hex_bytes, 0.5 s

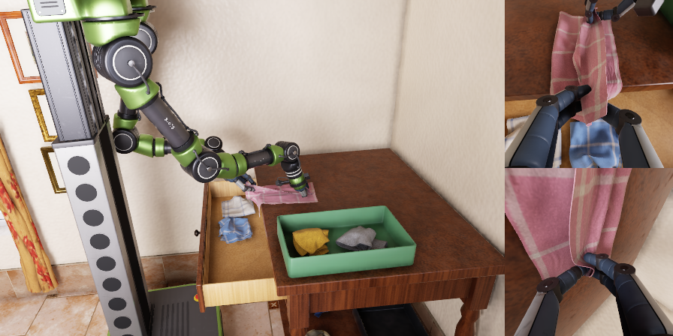R 168 748 1334, 30 72 63, -13 -62 77, 0, tips 0 -5 146, 12 2 147, -12 5 148. L -39 748 1347, 71 70 -4, -8 2 -100, 0, tips 0 -2 140, 12 -5 145, -12 -6 145. Base. Camera 1542, -2 43 90, 100 5 0

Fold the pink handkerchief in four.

87E7F07B6800800800FFF8008008008008008008008008007A984E79A800800800FFF800800800800800800800800800800800800
